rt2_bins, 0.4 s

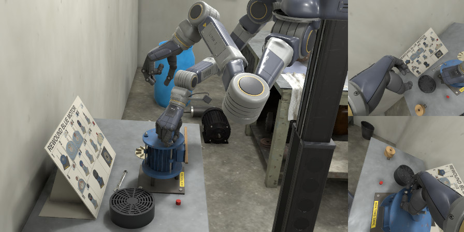R 397 50 189, 0 -1 -100, 47 88 -1, 8, tips 17 30 106, 18 64 108, 6 43 74, -10 40 66, -21 39 59. L 443 165 472, 2 1 -100, -98 17 -2, 26, tips 15 -27 124, 24 -67 125, 7 -67 125, -10 -40 66, -21 -39 59. Base. Camera 406 1308 898, -1 -90 -43, -100 -2 5

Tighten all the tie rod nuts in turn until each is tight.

0 128 129 128 128 128 232 232 128 128 128 128 128 128 128 128 128 128 128 128 128 128 128 128 128 128 128 128 128 185 128 128 128 128 128 128 128 128 128 128 128 128 128 128 128 128 128 128
